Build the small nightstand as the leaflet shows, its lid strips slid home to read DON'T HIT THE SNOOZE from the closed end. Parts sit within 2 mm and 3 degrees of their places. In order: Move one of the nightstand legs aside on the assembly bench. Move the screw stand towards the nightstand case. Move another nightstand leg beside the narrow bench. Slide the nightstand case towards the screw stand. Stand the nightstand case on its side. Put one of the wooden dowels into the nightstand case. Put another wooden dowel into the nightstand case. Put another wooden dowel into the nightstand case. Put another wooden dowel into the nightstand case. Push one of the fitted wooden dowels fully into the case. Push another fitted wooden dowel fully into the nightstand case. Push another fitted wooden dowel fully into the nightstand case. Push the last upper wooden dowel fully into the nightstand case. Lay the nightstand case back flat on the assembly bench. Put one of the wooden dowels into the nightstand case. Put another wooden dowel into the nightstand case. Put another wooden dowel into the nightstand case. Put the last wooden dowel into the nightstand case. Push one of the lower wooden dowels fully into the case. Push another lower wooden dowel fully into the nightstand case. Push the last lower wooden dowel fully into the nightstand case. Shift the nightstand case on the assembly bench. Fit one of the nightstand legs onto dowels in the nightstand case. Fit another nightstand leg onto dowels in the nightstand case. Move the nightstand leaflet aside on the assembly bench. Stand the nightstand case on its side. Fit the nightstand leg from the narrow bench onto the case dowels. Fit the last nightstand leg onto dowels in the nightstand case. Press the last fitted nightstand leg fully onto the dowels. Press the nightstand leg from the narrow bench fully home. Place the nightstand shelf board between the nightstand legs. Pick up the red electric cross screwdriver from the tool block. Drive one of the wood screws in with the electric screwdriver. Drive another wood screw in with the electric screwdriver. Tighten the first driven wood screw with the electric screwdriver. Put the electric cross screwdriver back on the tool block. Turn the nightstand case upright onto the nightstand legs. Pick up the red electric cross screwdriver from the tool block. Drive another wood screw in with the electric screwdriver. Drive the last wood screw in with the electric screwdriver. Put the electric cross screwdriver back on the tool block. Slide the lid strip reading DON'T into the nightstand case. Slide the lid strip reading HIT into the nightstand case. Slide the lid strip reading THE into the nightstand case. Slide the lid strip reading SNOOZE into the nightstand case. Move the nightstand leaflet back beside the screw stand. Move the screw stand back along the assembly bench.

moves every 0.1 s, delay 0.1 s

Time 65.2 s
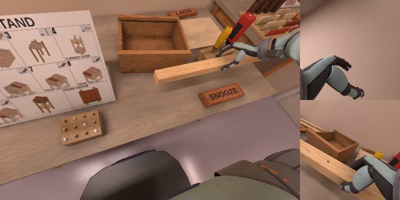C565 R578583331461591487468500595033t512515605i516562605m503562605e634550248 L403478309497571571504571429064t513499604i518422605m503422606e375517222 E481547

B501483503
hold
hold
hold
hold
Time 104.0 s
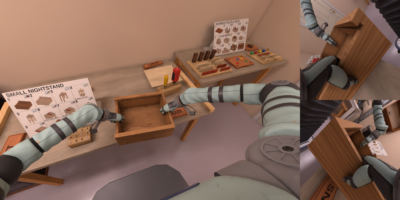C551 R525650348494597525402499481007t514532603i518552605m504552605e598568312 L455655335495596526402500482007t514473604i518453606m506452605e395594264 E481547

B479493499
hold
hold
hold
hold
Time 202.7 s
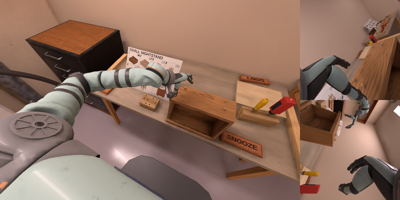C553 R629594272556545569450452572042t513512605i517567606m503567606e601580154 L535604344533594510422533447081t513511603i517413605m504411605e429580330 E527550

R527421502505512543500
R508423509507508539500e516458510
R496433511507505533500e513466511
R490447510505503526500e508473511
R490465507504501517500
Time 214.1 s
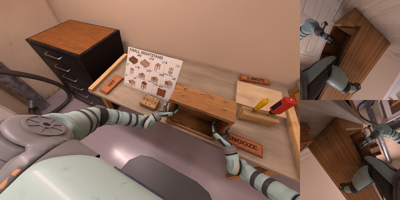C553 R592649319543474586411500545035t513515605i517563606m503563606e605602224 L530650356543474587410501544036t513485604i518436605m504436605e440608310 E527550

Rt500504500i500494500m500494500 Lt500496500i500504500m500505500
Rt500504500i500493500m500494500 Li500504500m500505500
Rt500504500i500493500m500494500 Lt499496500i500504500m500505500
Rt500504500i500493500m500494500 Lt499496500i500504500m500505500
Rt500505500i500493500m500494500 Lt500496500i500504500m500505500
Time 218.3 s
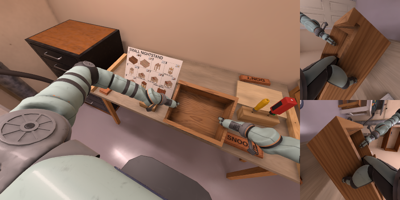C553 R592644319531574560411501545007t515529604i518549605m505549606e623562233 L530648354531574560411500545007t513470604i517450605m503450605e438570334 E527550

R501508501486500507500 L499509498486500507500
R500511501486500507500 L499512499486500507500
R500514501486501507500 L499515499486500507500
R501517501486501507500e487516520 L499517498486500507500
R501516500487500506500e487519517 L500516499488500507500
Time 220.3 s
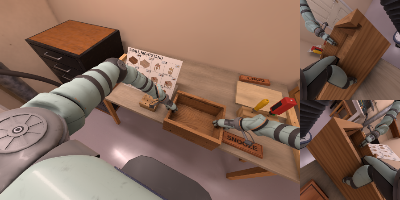C553 R593664320510597521411500545007t514529604i518549605m505549606e612570250 L529669353511597520411500545007t512470604i517450605m503450605e464569332 E527550

R499500498 L498500497
L499498498
hold
hold
R499494498 L499494498
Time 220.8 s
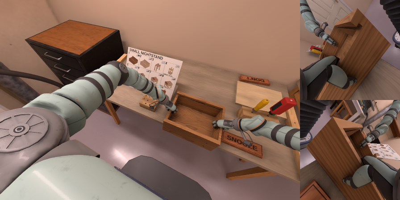C553 R593665321510597520411500545007t514529604i518549605m505549606e611571250 L529670353511597520411500545007t512470604i517450605m503450605e465571332 E527550

hold
R499494499 L499494499
hold
hold
hold
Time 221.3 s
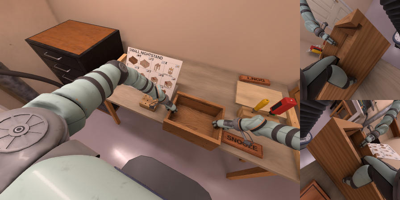C553 R593665320510597520411500545007t514529604i518549605m505549606e611571250 L529670352510597520411500545007t512470604i517450605m503450605e464570332 E527550

R498493498 L499493498
hold
hold
Lt503463478m501516492
R499499499t504534481i498477488m499485492 L499500498t502468482i499523488m501514493
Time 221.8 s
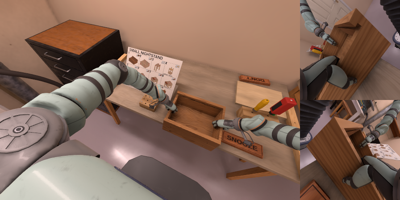C553 R593664320510597520411500545007t514529604i518549605m505549606e611570250 L529669352510597520411500545007t512470604i517450605m503450605e464570333 E527550

Rt501516494i499490496m499494497 Lt500485494i500510496m501506497
R499497498t500499500i499500500m501500500 Lt501500500i500499500m502500500
Rt500499500i500501500m502501500 Lt501500500i499498500m501499500
Rt500499500i500502500m501502500 Lt500501500i499498500m501498500
Rt500499500i500502500m500502500 Lt500501499i500498500m501498500
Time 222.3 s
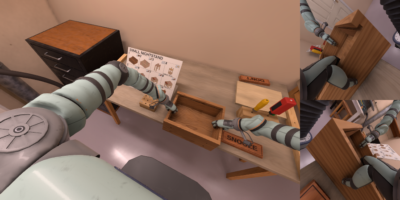C553 R593665321510597520411500545012t514526605i518551606m505551606e611571251 L529670353511597520411500545012t512473604i517448605m502448605e465570333 E527550

Rt500496500i500504500m500504500 Lt500504499i500496500m500495500
Rt500491499i500509499m500509499 L499498499t501511500i500490500m500491500
Rt500487500i500514500m499513500 Lt501514500i501485500m500486500
Rt499489500m499511500 Li501489500m501490500
Rm499507500 Lt500506500i501495500
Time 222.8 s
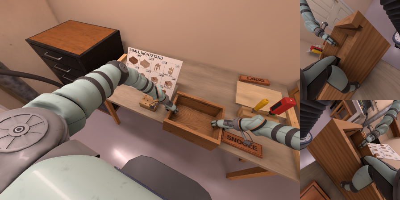C553 R593665321510597520411500545033t513516605i518563605m505562606e611571251 L529670353511597520411500545036t513484604i517436605m503436605e465570333 E527550

hold
Rt500499500
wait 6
R499496498 L499496499
R499492497 L498493498
R498486496 L497486496
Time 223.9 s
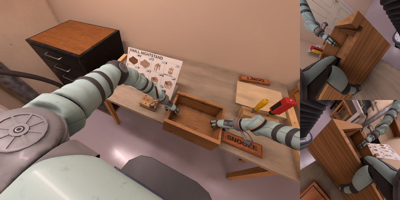C553 R593664320510597520411500545042t513512605i518566606m504567605e612571251 L529669353511597520411500545043t513488604i518433605m504433605e465570333 E527550

R497479495 L497479494
R496471494 L497471494
R495465493 L496465493
R496466493 L496467493
R497473493 L496473494
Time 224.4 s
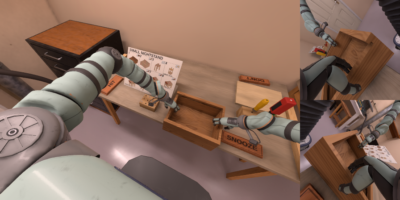C553 R592652318511597520411500545042t513512605i518566606m504567605e616559248 L528657350511597520411500545043t513488604i518433605m504433605e460557337 E527550

R498484496 L498484496
R498493499
L500498500
hold
L499497499
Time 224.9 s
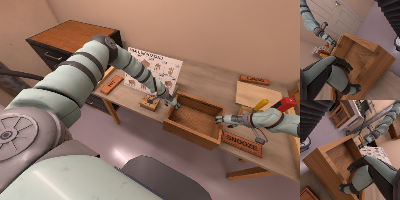C553 R591645317511597520411500545042t513512605i518566606m504567605e618552247 L527650349510597520411500545043t513488604i518433605m504433605e459551337 E527550

L499486498
L499473499
L499462499
L499454499
L499451499
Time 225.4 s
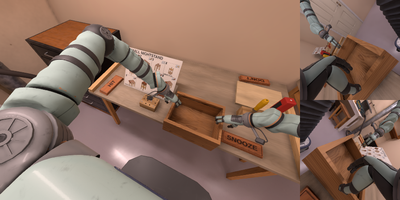C553 R591645316510597520411500545042t513512605i518566606m504567605e618552247 L527640349511597520411500545043t513488604i518433605m504433605e458541337 E527550

L499451499
L499451499
L499451500499500501500
L500452499
L500453499
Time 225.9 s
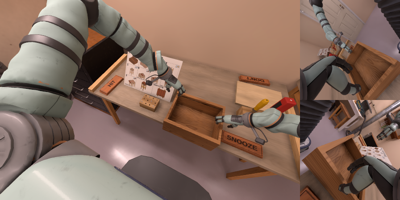C553 R591645317510597520411500545042t513512605i518566606m504567605e618552247 L527614349510597520411500545043t513488604i518433605m504433605e456518332 E527550

L499460499
L499468499
L499481499
L499493500
L499498500
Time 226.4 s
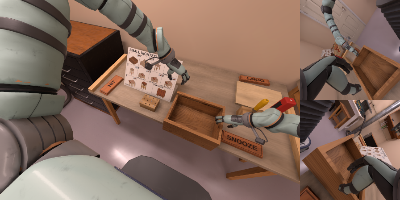C553 R591645317510597520411500545042t513512605i518566606m504567605e618552247 L527595349510598520411500545043t513488604i518433605m504433605e454504326 E527550

hold
hold
L501500497
L506503494500501498500
L513507489499502496500
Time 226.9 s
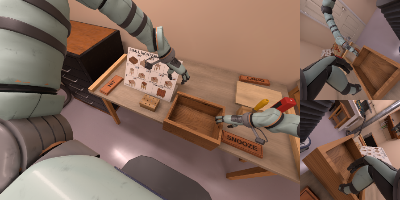C553 R591645317510597520411500545042t513512605i518566606m504567605e618552247 L527595349510598520411500545043t513488604i518433605m504433605e455504325 E527550

L521511483499503494500
L529514476498504491500
L534516470497504488500
L538514466496503486500
L540510464495501484500
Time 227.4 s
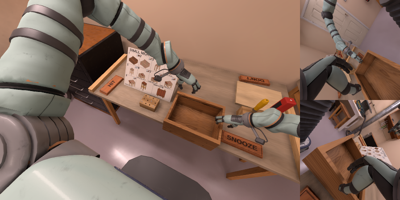C553 R591645317510597520411500545042t513512605i518566606m504567605e618552247 L541602338524596515414513550043t513488604i518433605m504433605e457516331 E527550

L540504464495498482500
L537497469494494481500
L532490478493490481500
L526485490492486482500e487571501
L516483505492482484500e483574494
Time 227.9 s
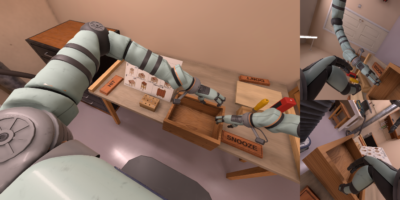C553 R591645317510597520411500545042t513512605i518566606m504567605e618552247 L562603321551585509420544541043t513488604i518433605m504433605e456546338 E527550

L503485521491478487500e478574487
L489489535491475491500e475571480
L474497547490473494500e472568473
L459506555490472498500e470563467
L445516557490472502500e469556463
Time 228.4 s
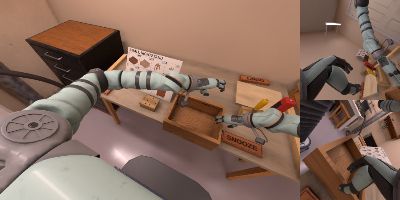C553 R591645317510597520411500545042t513512605i518566606m504567605e618552247 L562597335561577519422563499043t513488604i518433605m504433605e444582330 E527550

L434525554490473504500e469548460
L427531548491475507500e471540458
L423534539491477509500e473533458
L423534529491480509500e476526461
L429532520492483509500e479520465
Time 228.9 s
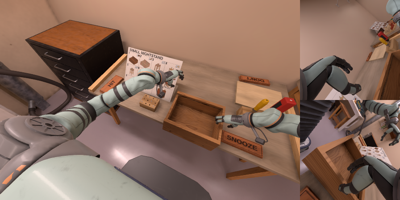C553 R591645317510597520411500545042t513512605i518566606m504567605e618552247 L527611362542586528428551452043t513488604i518433605m504433605e427605310 E527550

L438527512494486508500e484514470
L450520507495490507500e488510477
L465513503496493505500e492506485
L482506501498496503500e497503492
L494501499e500501498
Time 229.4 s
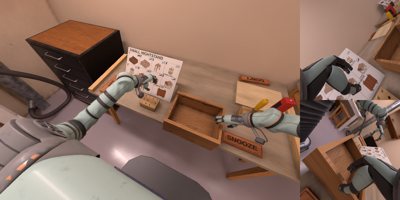C553 R591645317511597520411500545042t513512605i518566606m504567605e618552248 L496625369524594525436535431043t513488604i518433605m504433605e418612295 E527550

L499499499
hold
hold
R500484499
R500468499
